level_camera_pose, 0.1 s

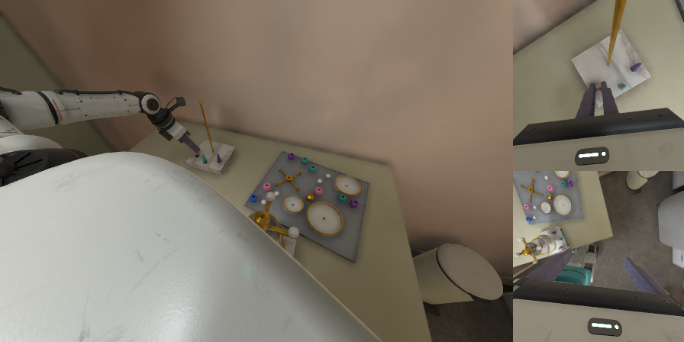R 308 91 -24, 0 100 0, 71 0 -70, 128. L -265 489 560, 25 93 28, 74 0 -67, 15. Base. Head 45 49. Camera 565, 0 75 66, 100 0 0
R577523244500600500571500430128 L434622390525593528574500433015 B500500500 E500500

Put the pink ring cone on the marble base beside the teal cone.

L434623390525593528574500433000
